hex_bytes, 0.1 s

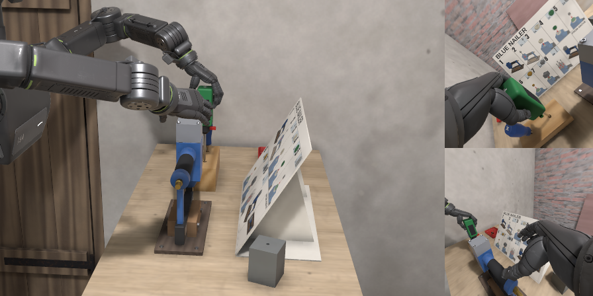R -76 336 1125, -14 68 72, 94 -14 31, 68, tips 13 -1 104, 18 80 105, 4 80 105, -10 80 102, -24 81 89. L -40 422 1521, 0 100 -4, -99 1 15, 36, tips 13 -17 104, 18 -66 106, 4 -65 105, -11 -57 102, -23 -61 92. Base. Camera 1463, 1 34 94, 100 -2 0

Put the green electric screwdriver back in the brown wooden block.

8008008008008008002668008008008008008008008008008008008008008008007FE801815800800800BD18118088008008008008008008007FF8147FF800800800800800800
